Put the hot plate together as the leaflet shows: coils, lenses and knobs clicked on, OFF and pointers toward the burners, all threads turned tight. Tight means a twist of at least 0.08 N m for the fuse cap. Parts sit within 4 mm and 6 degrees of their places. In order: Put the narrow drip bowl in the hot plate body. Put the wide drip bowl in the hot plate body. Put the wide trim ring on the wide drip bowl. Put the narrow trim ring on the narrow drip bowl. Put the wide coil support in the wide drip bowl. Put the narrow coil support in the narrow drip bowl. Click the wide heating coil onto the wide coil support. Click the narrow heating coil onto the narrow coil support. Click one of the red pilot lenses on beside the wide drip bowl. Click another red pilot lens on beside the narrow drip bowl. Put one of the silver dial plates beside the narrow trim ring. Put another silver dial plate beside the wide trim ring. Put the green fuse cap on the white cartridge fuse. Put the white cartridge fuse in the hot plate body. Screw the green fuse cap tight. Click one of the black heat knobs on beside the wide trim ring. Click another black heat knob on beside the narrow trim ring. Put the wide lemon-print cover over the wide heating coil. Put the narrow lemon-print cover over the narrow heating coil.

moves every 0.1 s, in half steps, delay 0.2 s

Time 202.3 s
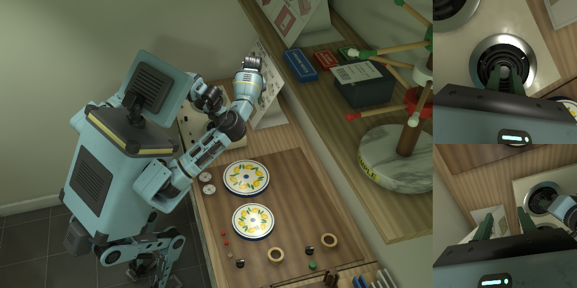C545 R522799608500600501403500476052e496767539 L481836620512598517583500445020e406780645

L500500500500500500540
L499498498500500500540
L494498490500500500540
L488500484500500500540
L490500487500500500540
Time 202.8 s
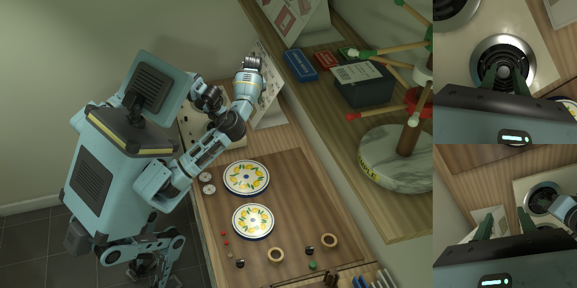C545 R522799608500600501403500476052e496767539 L481836619512598517583499445049e406779645

L497500495500500500540
hold
hold
L500508500e499494498
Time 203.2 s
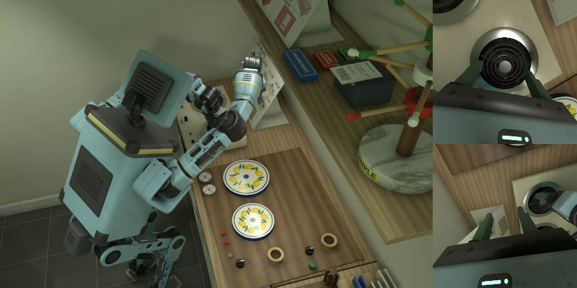C545 R522799608500600501403500476052e496767539 L479836617512598517583499445106e406779645

L500514500e500500500
L500516500
L500516500
L500510500
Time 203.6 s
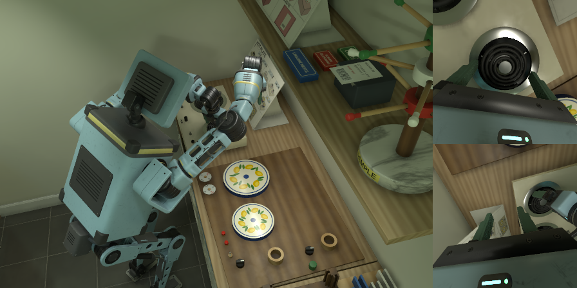C545 R522799608500600501403500476052e497767539 L479838617512598517583500445110e406779645

hold
hold
L500502500500500500460
L500502500500500500460
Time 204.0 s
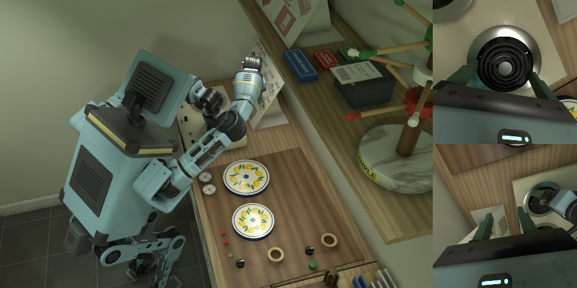C545 R522799608500600501403500476052e497767539 L479839617512598517583500445110e406780645

L500502500500500500460
L500502500500500500490
L500502500500500500490
L500502500500500500490
L500500500
L503498501
L503496501
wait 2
L503498501502500499510
L503500501
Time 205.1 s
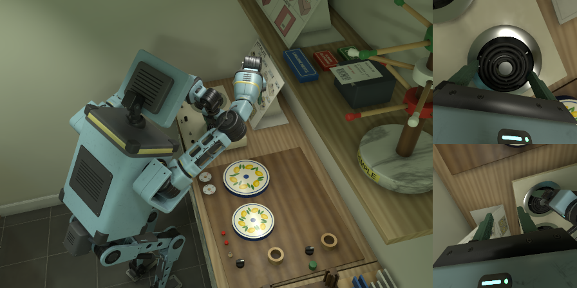C545 R522799608500600501403500476052e497767539 L479839617512598517583500445106e406780645

L500502500500500500500
L500500500
L500486500
L497472499
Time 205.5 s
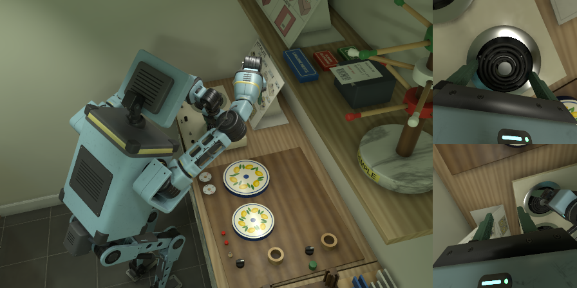C545 R522799608500600501403500476052e497767539 L480839617512598518583500445110e407780645

L489466497503506498500
L482470492504512495500
L474482492506514494500
L474494492509514495500
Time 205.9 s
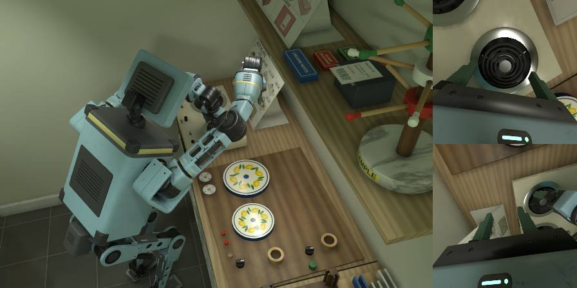C545 R522799608500600501403500476052e497767539 L478834617514597519582500442110e404776646

L483500494
hold
L500500500
hold
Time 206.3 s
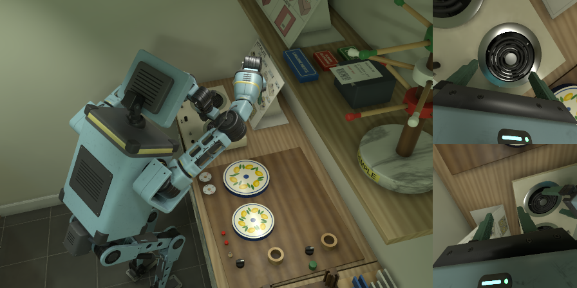C545 R522799608500600501403500476052e497767539 L474832615518596521577500436110e402774647

hold
B498498494
B495494484
B492490472
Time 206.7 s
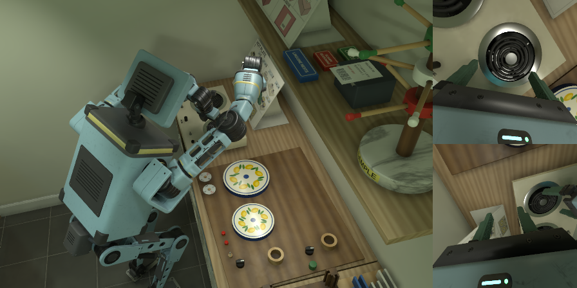C545 R522799608500600501403500476052e497767538 L474832615518596521577500436110e402774647

R501498495500500500500 B488487460
B485484450
B482481442
B480478435
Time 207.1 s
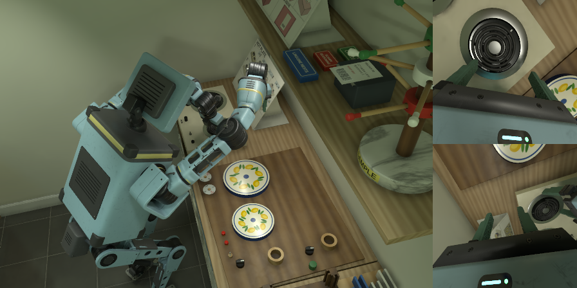C545 R529799588500600500401500486052e496767517 L482833599520596519571500429110e415775636

R501500497 B478476429
B477475424
B476475422
B476475421
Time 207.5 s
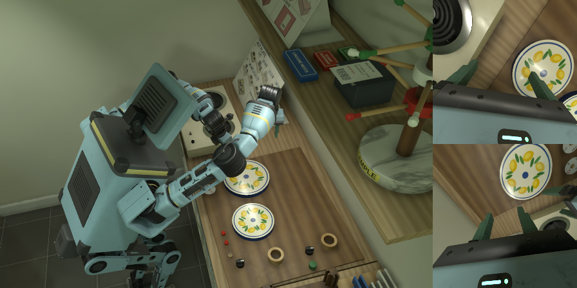C545 R536799542500600501400500506052e490767478 L492832563523596515555500416110e435774611

B477475423
B478476426
B479478431
B480480437
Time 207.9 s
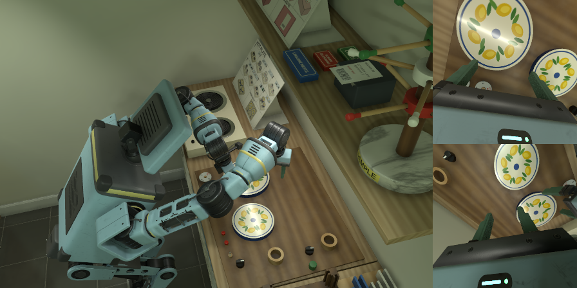C545 R534799489500600501404500529052e474767438 L496832519526596509534500406110e452774580

B483482445
B487485455
B490488465
B493492476
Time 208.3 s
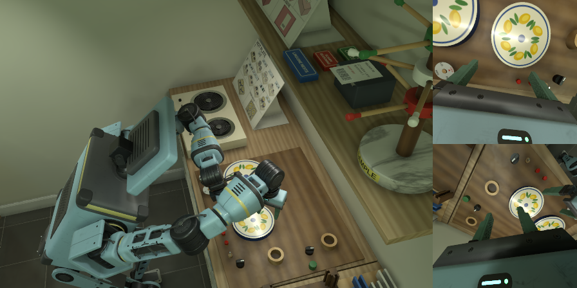C545 R523799449500600501411500545052e457767411 L491832486528596505516500401110e458774555

B497496488
hold
hold
hold
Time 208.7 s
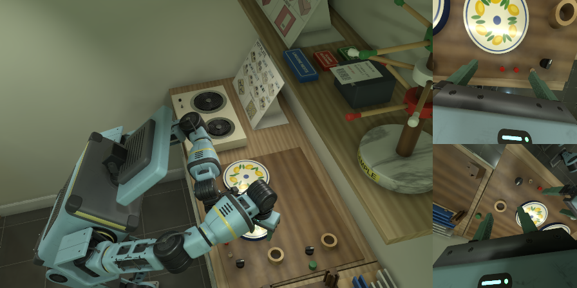C545 R517799436500600501414500551052e451767405 L488832475528596503510500401110e459774548

hold
L497504499499502498460
L484524500500514493460
L470546501502524487460
